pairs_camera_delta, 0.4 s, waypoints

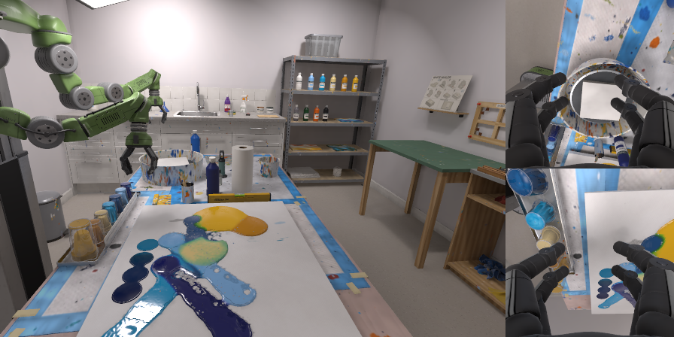R -434 9 1056, -1 100 7, 99 0 14, 61, tips 19 -39 146, 18 38 146, -18 39 147, -18 -39 147. L -588 -290 1672, -3 95 30, 92 -9 39, 61, tips 18 39 147, 18 -38 147, -18 -38 147, -18 39 147. Base. Camera 559, 3 -95 -31

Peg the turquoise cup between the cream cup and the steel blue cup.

done
